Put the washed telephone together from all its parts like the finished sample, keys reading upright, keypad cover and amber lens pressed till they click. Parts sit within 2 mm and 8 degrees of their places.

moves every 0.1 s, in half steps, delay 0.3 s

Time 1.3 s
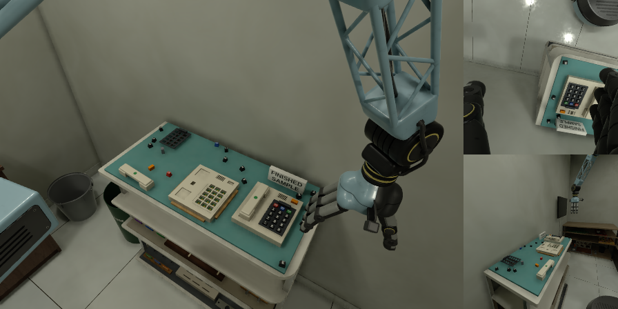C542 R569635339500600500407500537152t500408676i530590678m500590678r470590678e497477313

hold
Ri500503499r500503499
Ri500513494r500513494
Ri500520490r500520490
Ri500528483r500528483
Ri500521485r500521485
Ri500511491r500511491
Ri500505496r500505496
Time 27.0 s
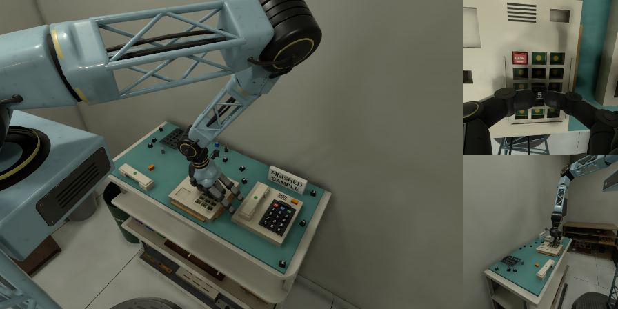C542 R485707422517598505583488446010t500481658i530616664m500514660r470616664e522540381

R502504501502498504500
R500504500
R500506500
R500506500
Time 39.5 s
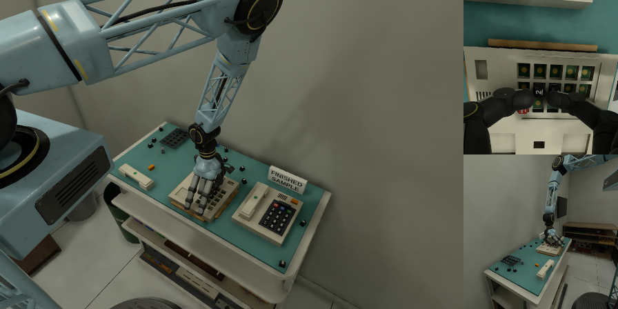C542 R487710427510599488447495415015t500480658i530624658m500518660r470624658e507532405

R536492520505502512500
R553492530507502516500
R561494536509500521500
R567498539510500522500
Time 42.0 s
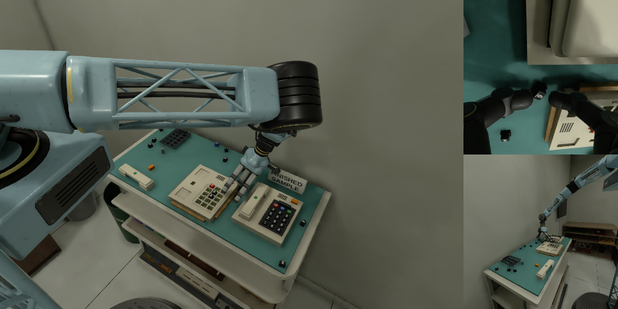C542 R518715447470595504448487415019t500478658i530624657m500520660r470625657e527566364

hold
Rt500503500m500498500
Rt500506500m500495500
Rm500495500
Rt500505500m500495500
Rm500495500
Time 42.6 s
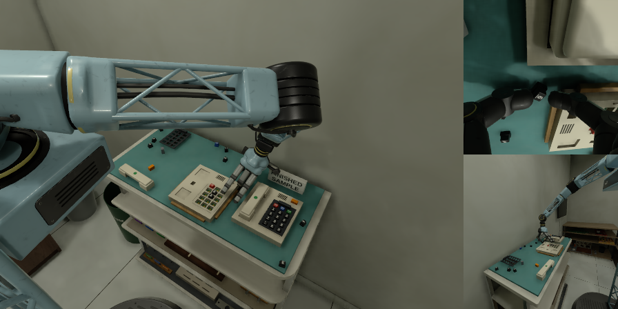C542 R518715447470595504448488415015t500480658i530624657m500518660r470625657e527566364

Rt500503500m500495500
Rt500504500m500498500
Rt500500498i500498502m500498498r500498502
Rt500500498i500495504r500495504
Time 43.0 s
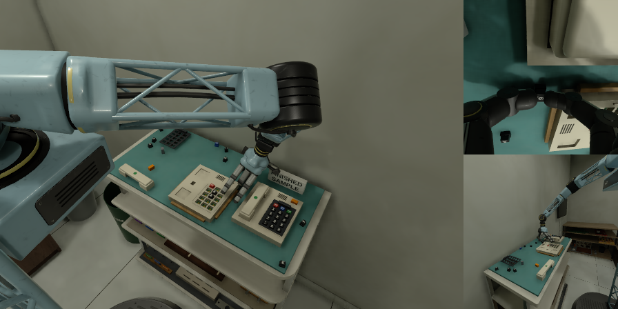C542 R518715447470595504448488415006t500484659i530624657m500513661r470625657e527566364

Ri500494505r500494505
Ri500494505r500494505
hold
hold
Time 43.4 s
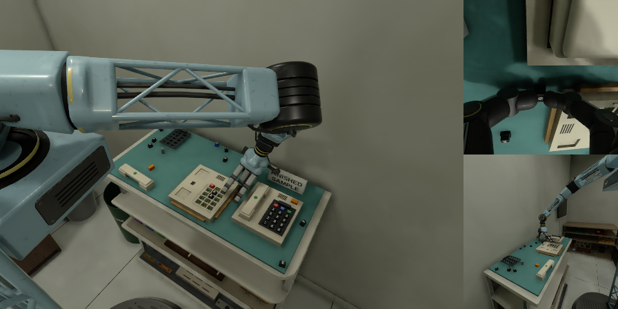C542 R518715447470595504448488415006t500484658i530620660m500513660r470620660e527566364

R500498500
R500494500502498501500i500498501r500498501
R498482499502494501500
R495468496500488500500
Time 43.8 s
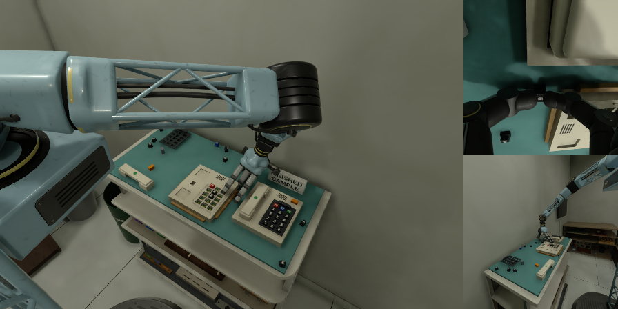C542 R518715447470595504448488415006t500484658i530617663m500513660r470617663e527566364

R491450492500474500500
R486438488500456500500
R480440483500434500500
R474452478500416500500
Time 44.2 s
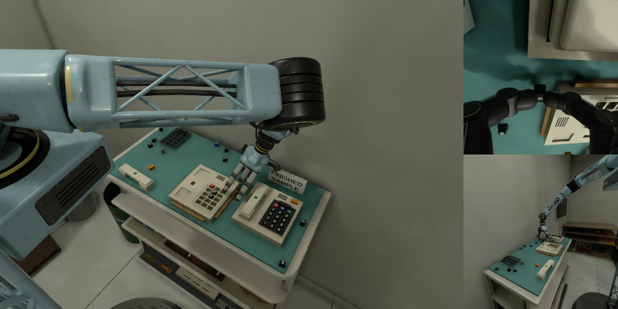C542 R517709446470595502457488410006t500484658i530615664m500513660r470615664e528561363

R468472476500406500500
R465486473500400500500
R465496470500398500500
R465502470499398502500
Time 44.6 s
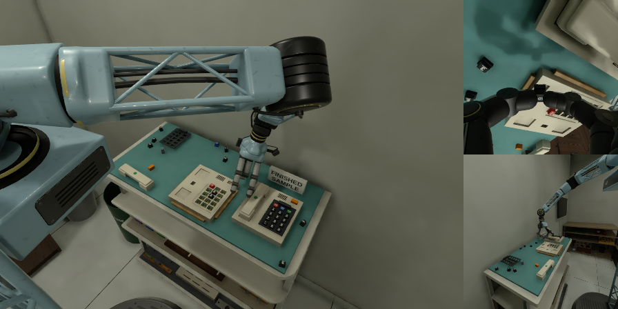C542 R513699442473595487512489401006t500484658i530615664m500513660r470615664e528554365

R465504470499398502500
R464504469500398500500
R463506469500398500500
R462510468500398500500
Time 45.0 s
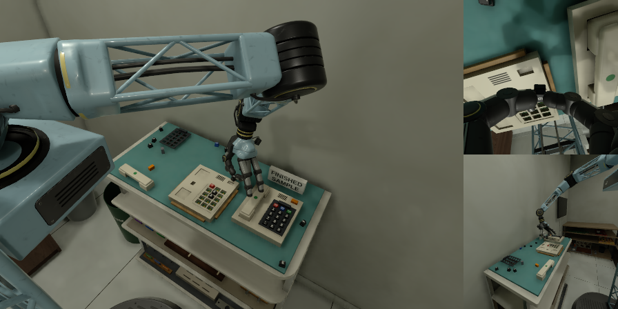C542 R506699435488595472576490436006t500484658i530615664m500513660r470615664e525550373

R464512469500398500500
R462516468500398500500e484480534
R463518466500400500500e487480528
R466520466500404500500e485482530
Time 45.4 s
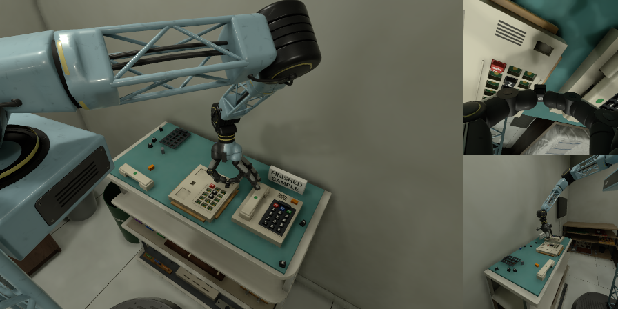C542 R499700429510596472599491505006t500484658i530615664m500513660r470615664e522544380

R471520470500414500500e488490524
R474520472498428499500e489496522
R483514480498448499500e493500515
R489510488500468500500
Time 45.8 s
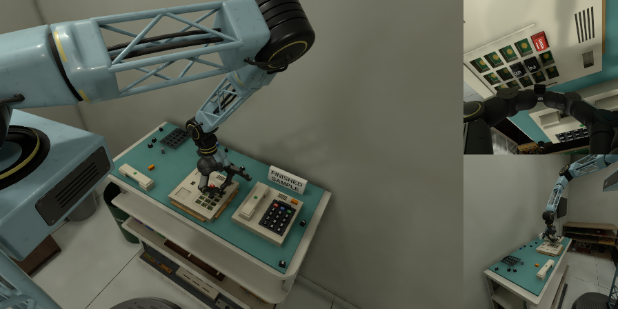C542 R492705422525596485573492568006t500484658i530615664m500513660r470615664e519541386

R494508495500486500500
R498502496500496500500
R500500500
hold
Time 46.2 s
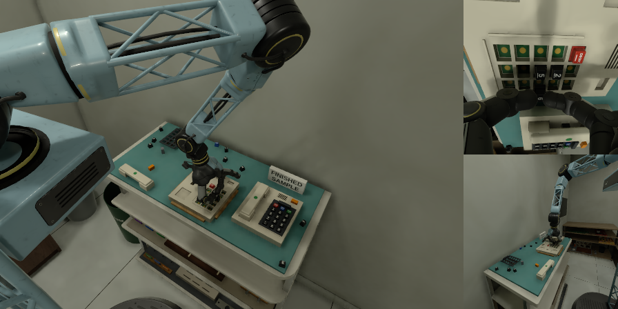C542 R490707419529596492551492586006t500484658i530615664m500513660r470615664e518541388

hold
hold
R500500503499500504500
R502500504496502507500
R502500504
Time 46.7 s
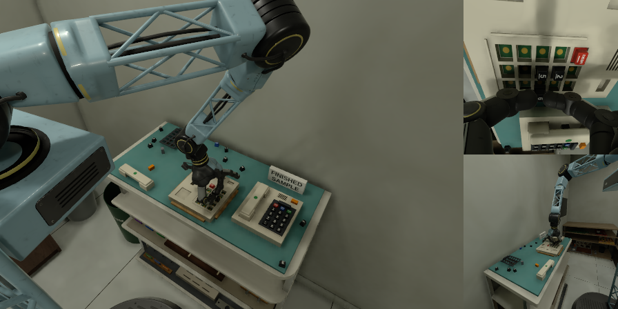C542 R490707419529596492551492586006t500484658i530615664m500513660r470615664e518541388

hold
hold
hold
hold
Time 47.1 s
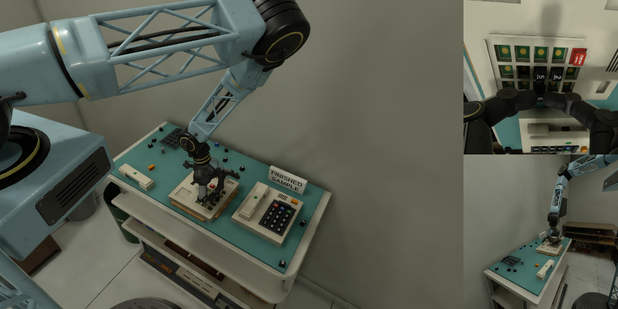C542 R490707420525596491552495585006t500484658i530615664m500513660r470615664e518540389

R500502500
R500504500500502500500
R500504500497502500500
R500502500497502500500
R500504500
R498504499
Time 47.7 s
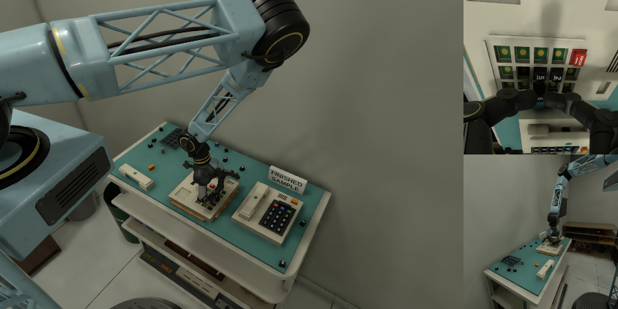C542 R490708420525596490553495585006t500484658i530615664m500513660r470615664e518541389

R498506499
R500506500
hold
hold
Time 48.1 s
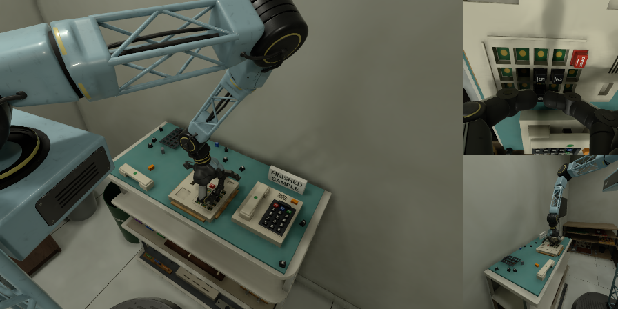C542 R490709420525596489553496585006t500484658i530615664m500513660r470615664e518542390

hold
Rm500499500
Rt500501500m500499500
Rt500499500m500501500
hold
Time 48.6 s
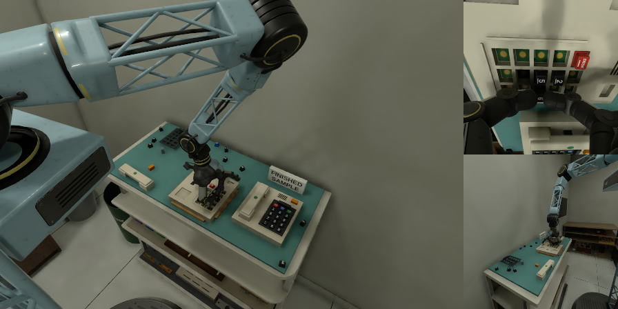C542 R490709420525596489553496585006t500484658i530615664m500513660r470615664e518542390

Rt500498500m500502500
Rt500495500i500504497m500505500r500504497
Ri500507495m500506500r500507495
Ri500507494r500507494
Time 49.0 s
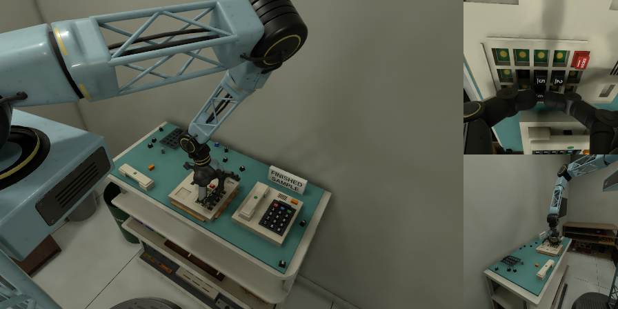C542 R490709420525596489553496585007t500483658i530615664m500513660r470615664e518542390

Ri500505496r500505496
Ri500503497r500503497
hold
R499498502i500501499r500501499
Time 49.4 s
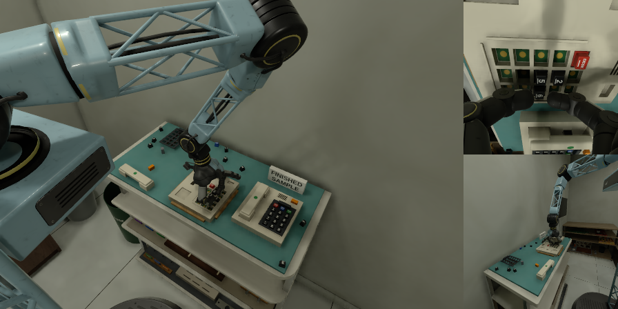C542 R490709420525596489553496585017t500479658i530621659m500519660r470621659e518542390

R499492507500496500500i500501499
R500486516500490500500e497490503
R497482534500478500500
R496482557500462500500
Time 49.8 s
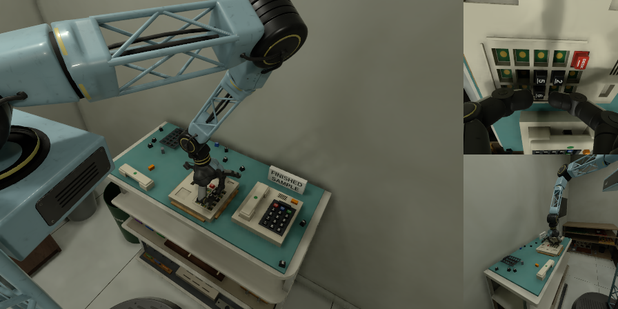C542 R490709420525596489552496585018t500478658i530624657m500520660r470624657e517542390

R496484581500446500500
R497490602500432500500e458474561
R498496614501424498500e455482562
R498502616501420498500e452488562
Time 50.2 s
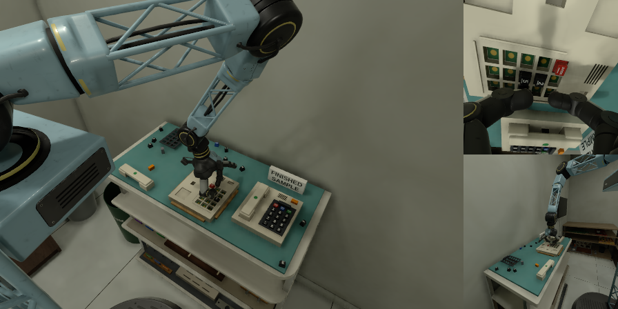C542 R489705432527596496529496596018t500478658i530624657m500520660r470624657e513537397

R496504618500420500500e448486561
R500504621502420501500e447488560
R498506619503420500500e445492558
R500504621503420500500e433494566
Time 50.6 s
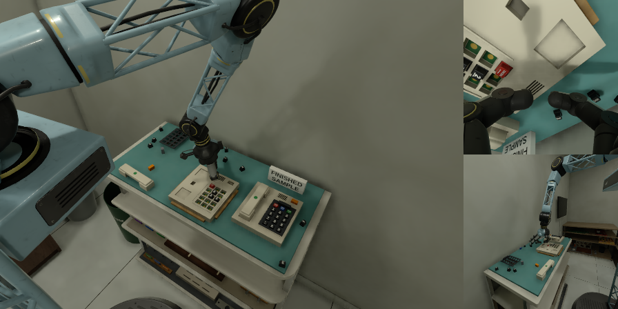C542 R489706456525596511472497596018t500478658i530624657m500520660r470624657e502533411

R499506609502428501500e423494568
R499504591502440501500
R500504574502450501500
R503504571503452500500
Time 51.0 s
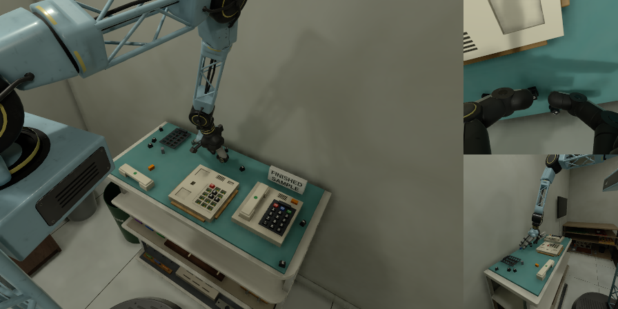C542 R489707481514596523425496566018t500478658i530624657m500520660r470624657e487531426

R502506578503450500500
R502508575500450500500
R499508557500462500500e455532528
R500506534501478498500e491524508
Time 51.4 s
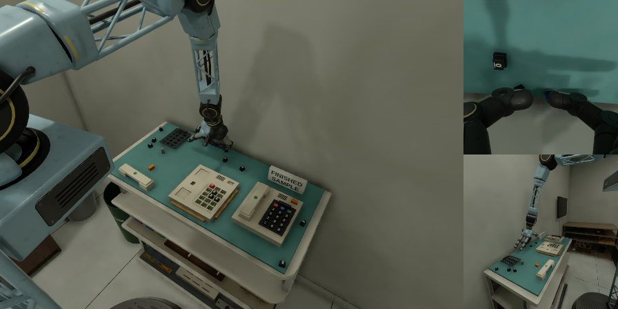C542 R489708497504596527406495534018t500478658i530624657m500520660r470624657e470534438

R502504513501492498500e507512498
Re512504495
R500500500500500500500
hold
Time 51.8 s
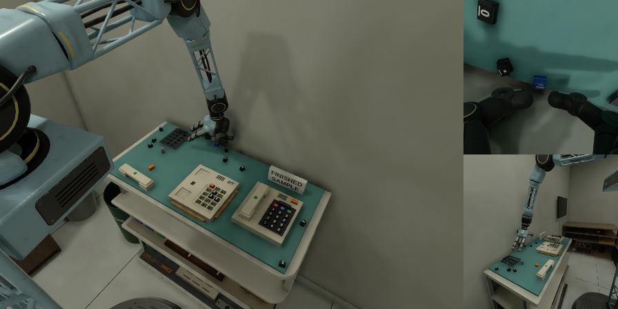C542 R489709506499596527401495515018t500478658i530624657m500520660r470624657e464539442

hold
R500500500
R499502502
R497512500
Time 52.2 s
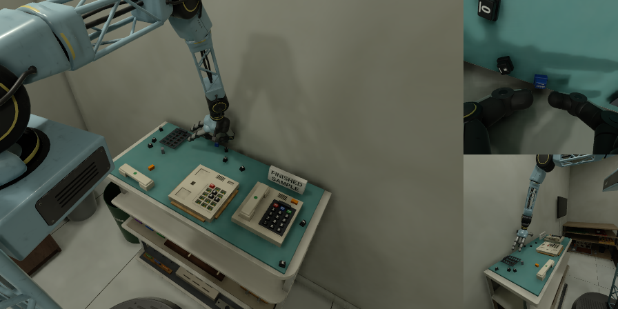C542 R489710506499596527401495514018t500478658i530624657m500520660r470624657e464539441

R497520500
R499524502
R499520502e518520492
R498514499e518514492
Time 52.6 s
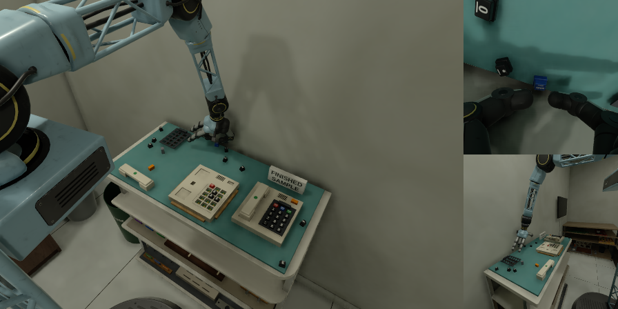C542 R488712506499596527401495515018t500478658i530624657m500520660r470624657e464541442

R501506498e510506495
R500502500e499504502
Re501500498
hold
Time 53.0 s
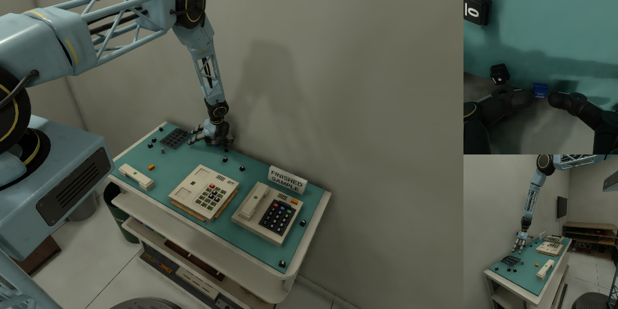C542 R488715506499596527401495515018t500478658i530624657m500520660r470624657e466544441

hold
Rt500502500m500498500
Rt500505500m500495500
hold
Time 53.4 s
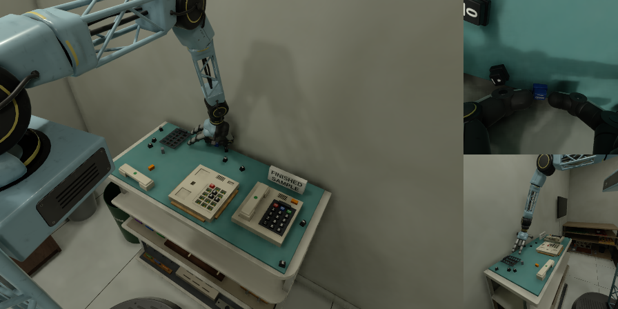C542 R488715506499596527401495515018t500478658i530624657m500520660r470624657e467544441

Rt500504500m500495500
Rt500503500m500495500
Rt500499500i500500501m500499499
Ri500498503m500498498r500497503
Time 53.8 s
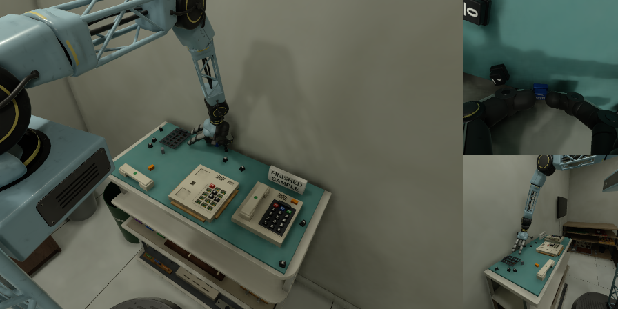C542 R488715506499596527401495515010t500482658i530624657m500515660r470624657e467544441

Ri500495504r500496504
Rt500502499m500498499r500495505
Rm500498500r500494505
Ri500502498r500497502
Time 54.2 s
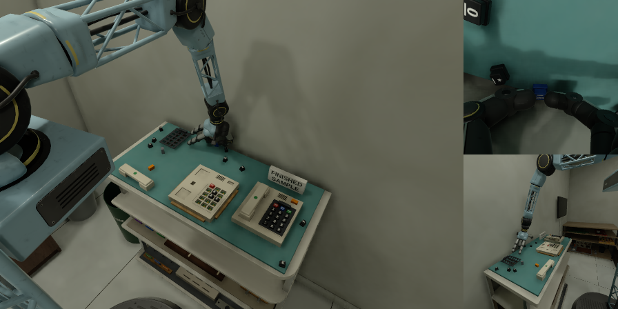C542 R488715506499596527401495515010t500481658i530622659m500514659r470622659e467544441

Rr500499500
Rr500499501
R501496493r500498501
R501490480500502500500
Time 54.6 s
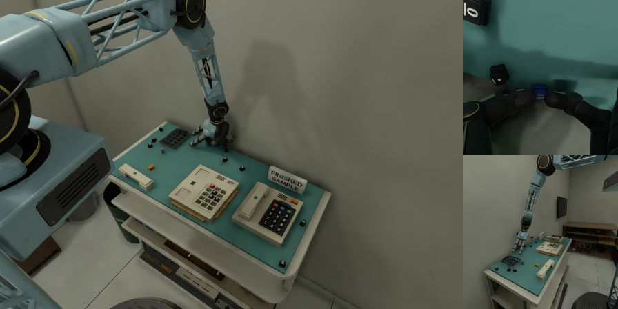C542 R488715506499596527401495515009t500482658i530615665m500515660r470617663e467544441

R501484462501506498500
R502478436501510498500
R502476412500512500500
R504476393500516500500
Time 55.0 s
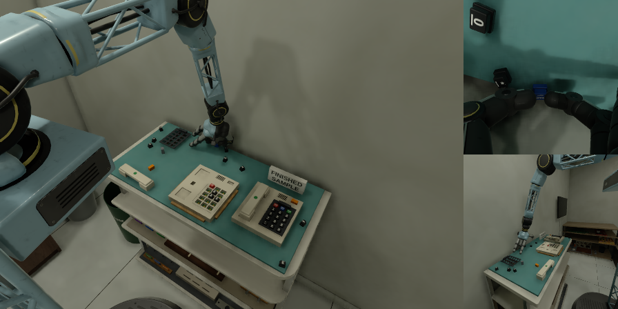C542 R488713502500596528401495516009t500482658i530615665m500515660r470615664e470541438

R503478382498518499500
R503480376498520499500e583468424
R503480376498518499500
R504482375498518499500
